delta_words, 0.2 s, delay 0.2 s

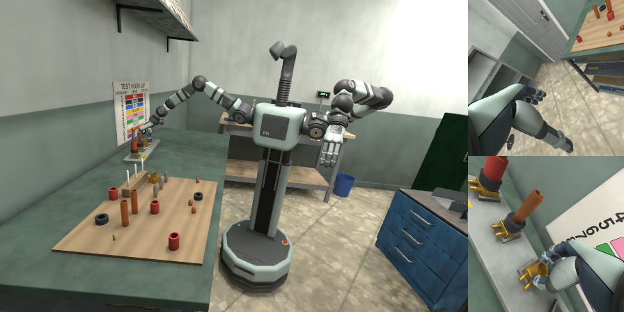R -501 399 1235, -1 100 -1, -93 -1 -37, 22, tips 13 21 104, 21 55 105, 5 55 106, -8 36 47. L 332 213 662, 0 100 0, 41 0 91, 81, tips 13 10 103, 18 -89 104, 3 -89 105, -11 -90 102. Base. Camera 455, 4 34 94, 99 -11 0

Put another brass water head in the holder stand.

R right 1 up 11 open 16t500493500i500508500m500509500r500499504 L right 0 B500500500
